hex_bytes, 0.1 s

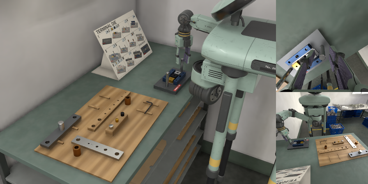R 254 760 1514, 1 100 -1, 93 -1 37, 41. Base. Camera 1707, 0 54 84, 100 -1 0

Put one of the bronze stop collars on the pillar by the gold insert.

7FE80174D800800800A7E800800800
